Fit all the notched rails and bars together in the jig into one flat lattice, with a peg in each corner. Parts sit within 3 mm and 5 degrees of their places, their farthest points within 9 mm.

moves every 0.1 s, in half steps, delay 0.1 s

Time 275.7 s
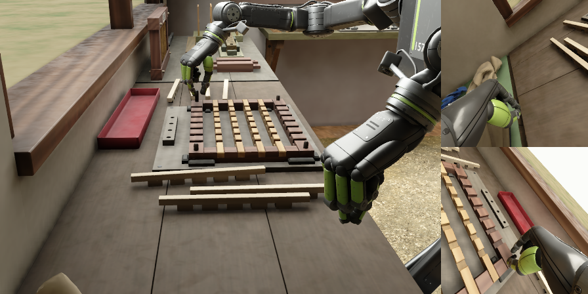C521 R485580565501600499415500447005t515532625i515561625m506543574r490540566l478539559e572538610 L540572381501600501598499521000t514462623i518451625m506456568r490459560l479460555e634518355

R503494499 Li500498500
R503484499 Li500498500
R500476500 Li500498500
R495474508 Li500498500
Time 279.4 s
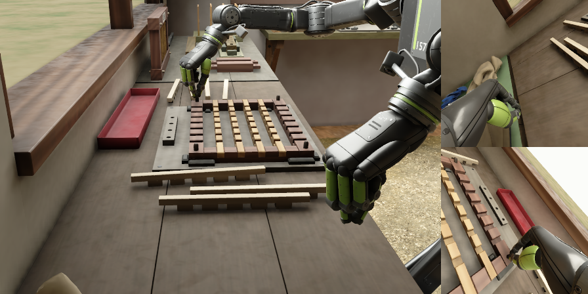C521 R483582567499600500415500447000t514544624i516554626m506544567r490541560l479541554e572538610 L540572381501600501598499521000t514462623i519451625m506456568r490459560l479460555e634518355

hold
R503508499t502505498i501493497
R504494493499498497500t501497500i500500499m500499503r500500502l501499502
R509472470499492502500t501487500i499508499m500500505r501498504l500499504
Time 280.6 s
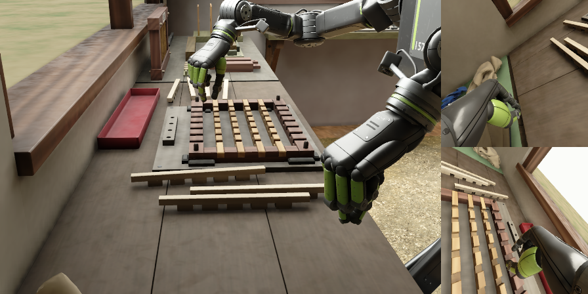C521 R494574530496600496435494424011t515528624i515565626m506543574r490540566l478539559e564543603 L540572381501600501598499521000t514462623i519451625m506456568r490459560l479460555e634518355

R532498393493474503500e461522457
R531498394494476501500
R529496393496476502500
R529496393496474502500
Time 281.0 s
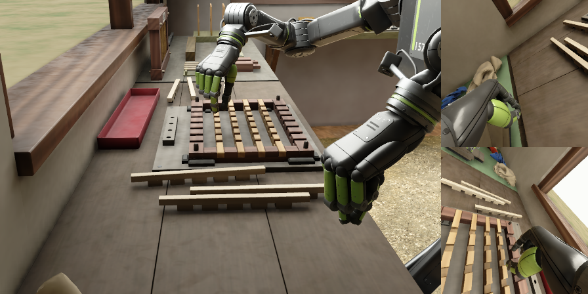C521 R500574507496600492450491414011t515528624i515565626m506543574r490540566l478539559e556549593 L540572381501600501598499521000t514462623i519451625m506456568r490459560l479460555e634518355

R529498393494474501500
R530498396493474503500
R531498394493474503500
R528496395494474501500
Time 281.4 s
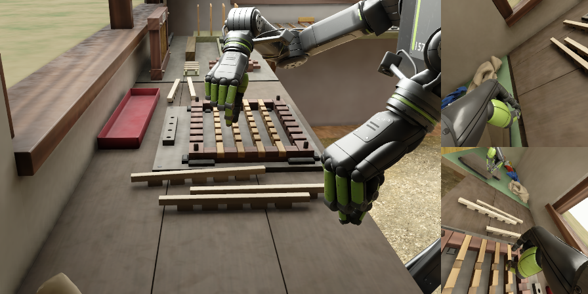C521 R507574483496599487469487406011t515528624i515565626m506543574r490540566l478539559e547554578 L540572381501600501598499521000t514462623i519451625m506456568r490459560l479460555e634518355

R529498393494474501500
R531498394494474501500
R530500396494476501500
R526504405494478501500
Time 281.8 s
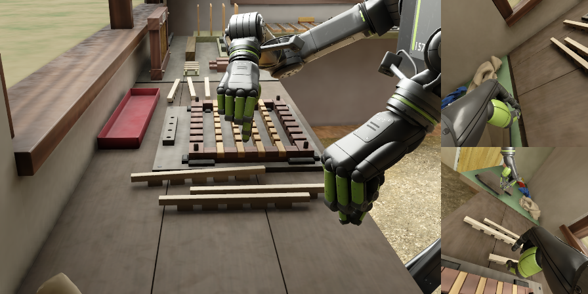C521 R513574460499599484487484402011t515528624i515565626m506543574r490540566l478539559e541556560 L540572381501600501598499521000t514462623i519451625m506456568r490459560l479460555e634518355

R525512414496478500500
R519524432496482500500
R515532450496488500500
R510534473497494501500
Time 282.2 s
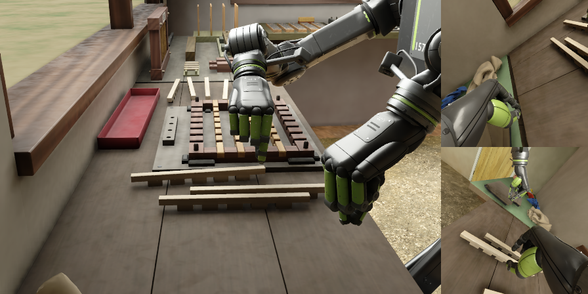C521 R518578442502598481502481402011t515528624i515565626m506543574r490540566l478539559e539557544 L540572381501600502598499521000t514462623i519451625m506456568r490459560l479460555e634518355

R505528489
R503516499
hold
hold
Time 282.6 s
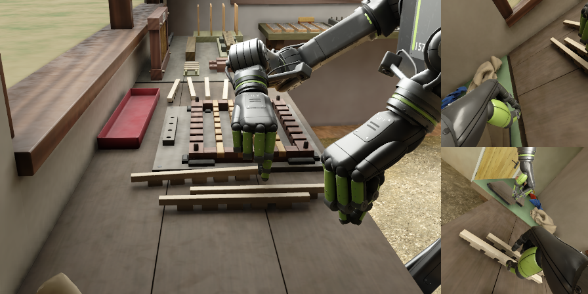C521 R519583440502598480503480402011t515528624i515565626m506543574r490540566l478539559e541560541 L540572381501600501598499521000t514462623i519451625m506456568r490459560l479460555e634518355

hold
R502498501
hold
Li500498500
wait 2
R501506503498498499500
R499516502497498501500
R500526500
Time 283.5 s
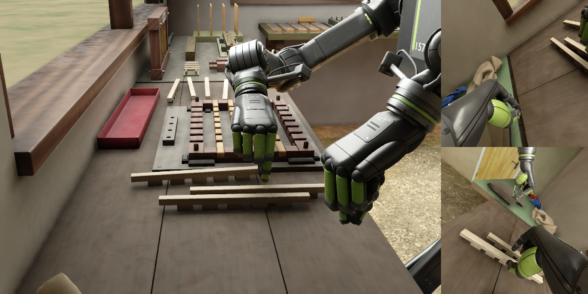C521 R519585439502598480504480402011t515528624i515565626m506543574r490540566l478539559e541560541 L540572381501600502598499521000t514462623i519451625m506456568r490459560l479460555e634518355

R502528501
R502524501
R501518503
hold
